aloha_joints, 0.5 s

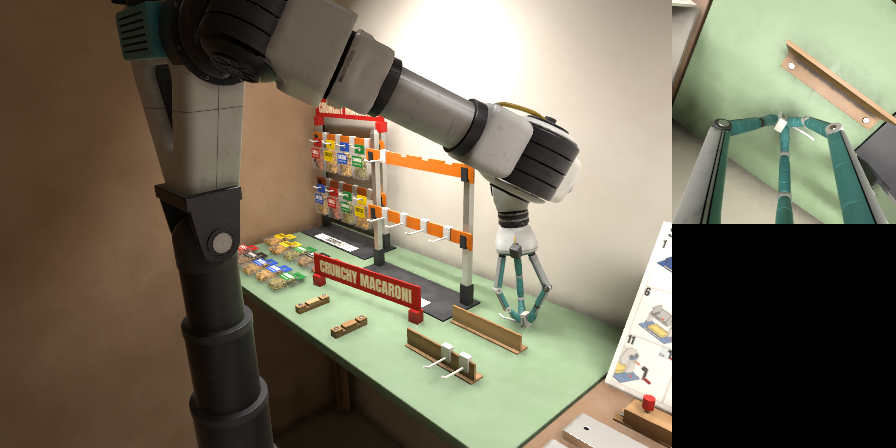R joints 55 34 -73 64 -123 78 119, 584 -242 24, 1 -16 -99, -4 99 -16, 8, tips 0 -16 200, 6 5 200, -6 5 200. Torso joints 527. Base. Camera -286 -738 572, 58 75 -32, 78 -63 -6
[0.966, 0.586, -1.282, 1.110, -2.142, 1.367, 2.073, 0.05, 0.000, -0.016, 0.200, 0.006, 0.005, 0.200, -0.006, 0.005, 0.200, 0.527, 0.000, 0.000, 0.000]

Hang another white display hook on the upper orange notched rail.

[1.005, 0.657, -1.278, 1.266, -2.109, 1.454, 2.077, 0.00, 0.000, -0.009, 0.198, 0.004, -0.004, 0.198, -0.004, -0.003, 0.199, 0.527, 0.000, 0.000, 0.000]
